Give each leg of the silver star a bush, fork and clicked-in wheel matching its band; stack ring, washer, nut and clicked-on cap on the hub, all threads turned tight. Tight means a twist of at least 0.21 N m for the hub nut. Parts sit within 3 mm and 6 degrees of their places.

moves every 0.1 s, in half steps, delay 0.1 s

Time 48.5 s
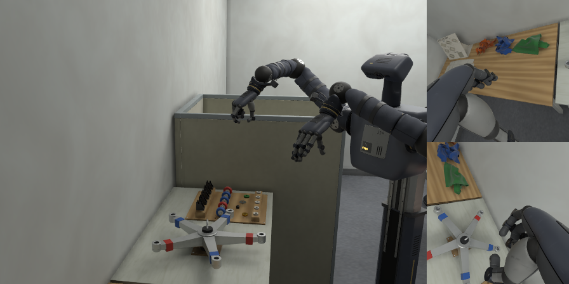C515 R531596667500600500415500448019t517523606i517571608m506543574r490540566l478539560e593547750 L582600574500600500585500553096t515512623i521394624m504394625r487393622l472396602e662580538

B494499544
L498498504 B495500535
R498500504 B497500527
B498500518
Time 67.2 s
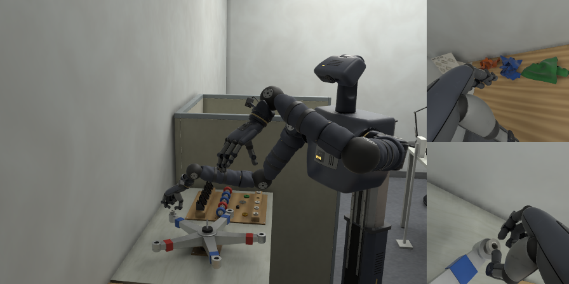C515 R452705702501600500406501534010t517529606i518564607m506543574r490540566l479539559e555667702 L518600551500600500590500544096t515512623i521394624m504394625r487393622l472396602e593579507

Rt501500500i500498500m500500501r500500499l500501500
Rt501502501i500500501r500499500
Rt501509497i501492497m500500499r500500499l500500499
Rt500502501i500499501m500501500r500500501l500499500
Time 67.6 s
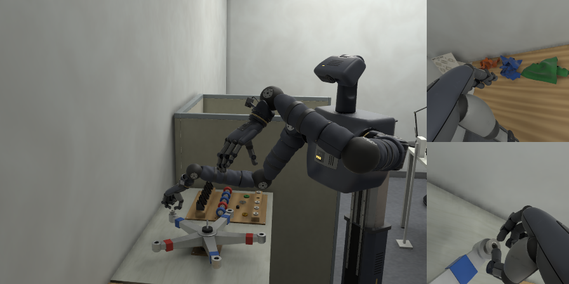C515 R452705702501600500406501534004t518533606i518560607m506543575r490540566l479540559e555667702 L518600551500600500590500544096t515512623i521394624m504394625r487393622l472396602e593579507

Rt500505498i501495498m500500499r500501500
R500506500t499497502i499504502m500500501r500500501
R500514500
R501516498i499504502
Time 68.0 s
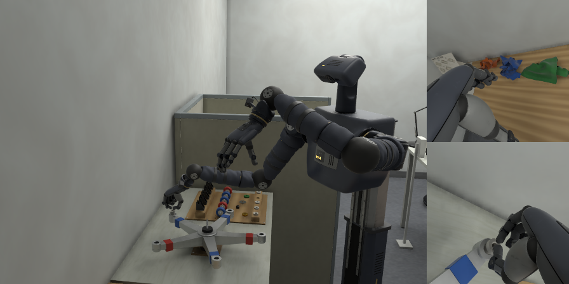C515 R452706702501600500406501534000t518536606i518558607m506543574r490540566l478539559e555667702 L518600551500600500590500544096t515512623i521394624m504394625r487393622l472396602e593579507

R501514498
R503516499t500499501
R502520501500500500500
R497518501
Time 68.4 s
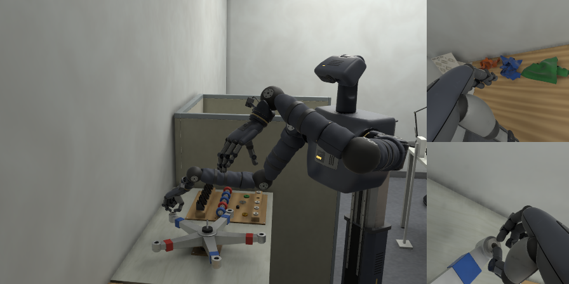C515 R453708702501600500406501534002t517534606i518560608m506543574r490540566l478538559e555667701 L518600551500600500590500544096t515512623i521394624m504394625r487393622l472396602e593579507

R500516500
R503520499
R501526498
R501530498
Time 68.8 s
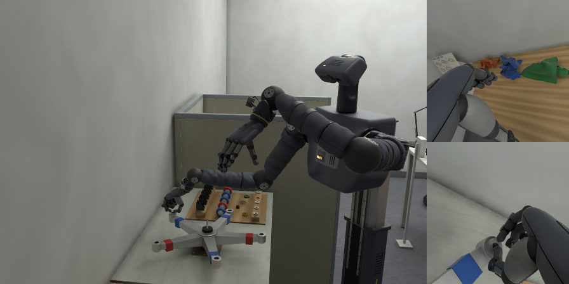C515 R452709702499600500406499534001t517535605i518559606m506543574r490540566l478538559e555667701 L519600551500600500590500544096t515512623i521394624m504394625r487393622l472396602e593579507

R503534499i499502503
hold
Rt501497504i499503504
hold
Ri499504505
Rt501496505
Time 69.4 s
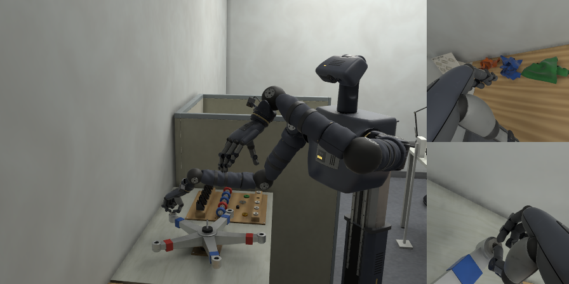C515 R452709702498600500406498534000t517536605i519558606m506543574r490540566l478538559e555667701 L519600551500600500590500544096t515512623i521394624m504394625r487393622l472396602e593579507

Ri499505505
R503534497t501495505i499506506
R503534497500500491500i498506506
R503534497496500485500t501494506
R503536497492500488500i498507506
R504536495488500503500t501493505
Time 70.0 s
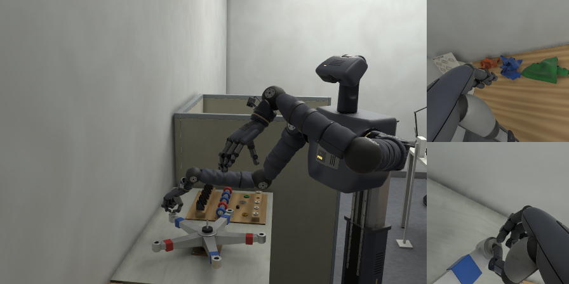C515 R452709702502600497406503534000t517536606i519557606m506543574r490540566l478538559e553666701 L519600551500600500590500544096t515512623i521394624m504394625r487393622l472396602e593579507

R506536496494500513500i498508506
R505536498511500509500i498509506
R503536497521500498500t502492506
R503536499521500483500
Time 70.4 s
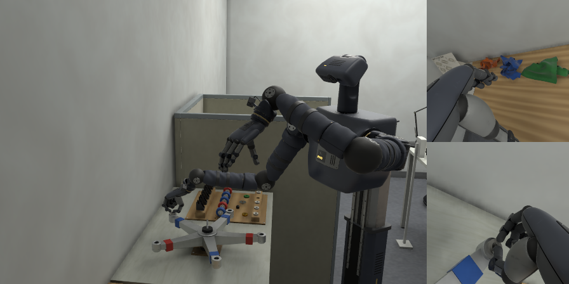C515 R452709702493600500406494534000t517536605i518558608m506543574r490540566l478538559e557668701 L519599551500600500590500544096t515512623i521394624m504394625r487393622l472396602e593579507

R503536499509500480500t502491506i498509506
R503536499493500490500
R504538500486500496500
Rt502491505i498510506
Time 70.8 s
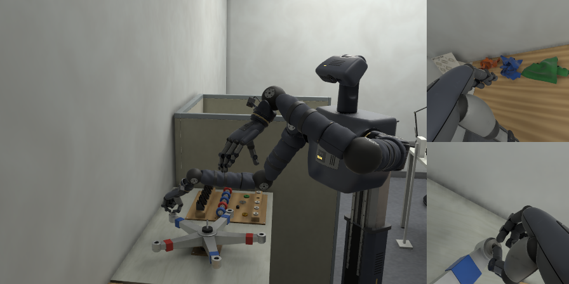C515 R452709702498600501406498534001t517535606i518558608m506543574r490540566l478538559e555667700 L519600551500600500590500544096t515512623i521394624m504394625r487393622l472396602e593579507

R505536498497500497500
Ri497511506
hold
hold
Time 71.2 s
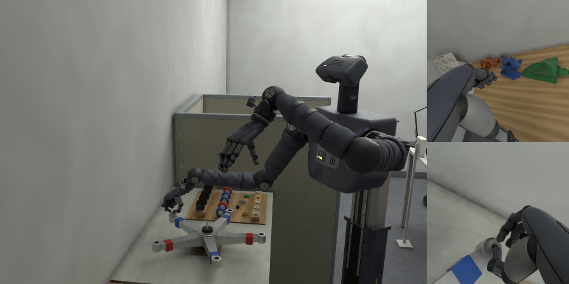C515 R452709702497600500406498534002t518534606i518559608m506543574r490540566l478538559e555667701 L519599551500600500590500544096t515512623i521394624m504394625r487393622l472396602e593579507

R505526498
R505516498t500499500i500500501
R503506499t500505497i501494497m500500497r500500497l501501498
R502496501t500510494i502489494
R503484499t500510495i502490495m500500497r500500497l501501497
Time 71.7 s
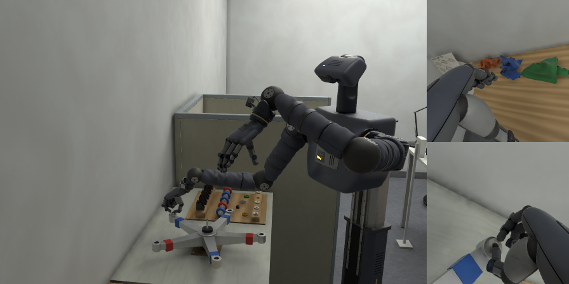C515 R452709702499600500406499534002t518534606i518559608m506543574r490540565l479539559e556668701 L518600551500600500590500544096t515512623i521394624m504394625r487393622l472396602e593580507

R500474500t499492502i498509502m500500502r500500502l500500502
R500480500t498483504i497519504r500500502l500500502
Rr500500502
Rt499491501r500500501l500500501
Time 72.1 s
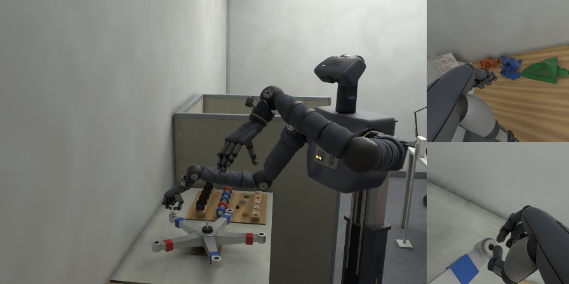C515 R453705702500600500406500534011t517528606i517566608m506543573r490540565l479539559e555667701 L518600551500600500590500544096t515512623i521394624m504394625r487393622l472396602e593579507

Rm500500501
hold
hold
hold
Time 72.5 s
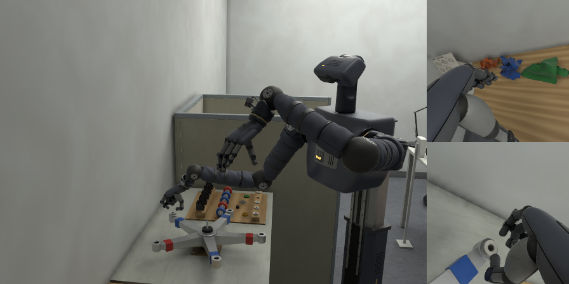C515 R452705702500600500406500534019t517523607i517571608m506543574r490540566l479539560e555667701 L518600551500600500590500544096t515512623i521394624m504394625r487393622l472396602e593579507

hold
hold
R506484507
R513466519
